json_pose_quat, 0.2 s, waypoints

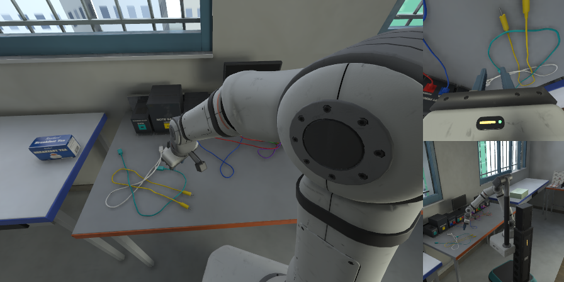R 336 408 87, 14 32 -94, -92 39 0, 31. Base. Head 17 46. Camera 0 174 604, 67 21 -72, 30 -95 0
{"arm": {"position": [0.336, 0.408, 0.087], "rotation": [0.146, -0.544, 0.821, 0.096], "gripper": 0.031}, "base": [0.000, 0.000, 0.000], "head": [0.304, 0.800]}

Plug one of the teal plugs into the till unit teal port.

{"arm": {"position": [0.340, 0.450, 0.085], "rotation": [0.130, -0.659, 0.732, 0.117], "gripper": 0.033}}
